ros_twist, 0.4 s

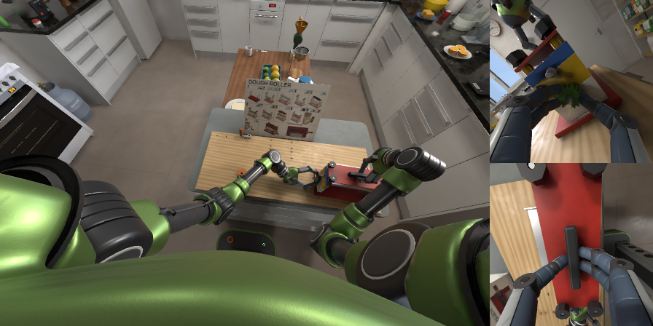R 433 -435 1079, 0 0 -100, -100 5 0, 14, tips 0 -12 146, 12 18 147, -12 19 147. L 435 -287 973, -3 -100 2, -71 1 -70, 23, tips 0 19 144, 12 -21 147, -12 -22 146. Base. Head 8 62. Camera 97 7 1696, 46 6 -88, 13 -99 0

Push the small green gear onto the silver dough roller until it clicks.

right_twist: {linear: {x: 0.000, y: 0.010, z: 0.000}, angular: {x: 0.00, y: 0.00, z: 0.00}}
right_gripper: {position: 0.000}
right_thumb: {thumb_x: 0.000, thumb_y: 0.072, thumb_z: -0.054}
right_index: {index_x: 0.000, index_y: -0.072, index_z: -0.035}
right_middle: {middle_x: 0.000, middle_y: -0.074, middle_z: -0.036}
left_twist: {linear: {x: -0.002, y: -0.033, z: 0.000}, angular: {x: 0.00, y: 0.00, z: 0.00}}
left_gripper: {position: 0.008}
left_thumb: {thumb_x: 0.000, thumb_y: 0.000, thumb_z: 0.000}
left_index: {index_x: 0.000, index_y: 0.000, index_z: 0.000}
left_middle: {middle_x: 0.000, middle_y: 0.000, middle_z: 0.000}
cmd_vel: {linear: {x: 0.000, y: 0.000}, angular: {z: 0.000}}
head: {pan: 0.00, tilt: 0.00}
